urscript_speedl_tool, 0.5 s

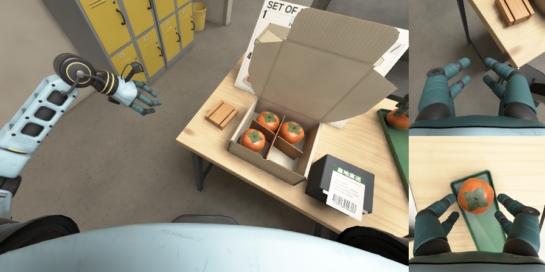R 686 428 337, 16 97 19, 85 -4 -52, 69, tips 19 -43 131, 19 43 131, -19 43 131, -19 -43 131. L -175 422 385, 54 79 28, 46 0 -89, 23, tips 19 20 131, 19 -19 131, -19 -20 131, -19 20 131. Base. Camera 499, 0 86 51, 100 0 0

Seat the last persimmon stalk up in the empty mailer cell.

speedl(in_tool([0.002, 0.001, 0.014, 0.00, 0.00, 0.00]), a=5) # right
rq_move(97) # right
set_thumb([0.000, 0.000, 0.000]) # right
set_index([0.000, 0.000, 0.000]) # right
set_middle([0.000, 0.000, 0.000]) # right
set_ring([0.000, 0.000, 0.000]) # right
speedl(in_tool([-0.006, 0.000, 0.008, 0.00, 0.00, 0.00]), a=5) # left
rq_move(201) # left
set_thumb([0.000, 0.000, 0.000]) # left
set_index([0.000, 0.000, 0.000]) # left
set_middle([0.000, 0.000, 0.000]) # left
set_ring([0.000, 0.000, 0.000]) # left
set_base([0.000, 0.000, 0.000])
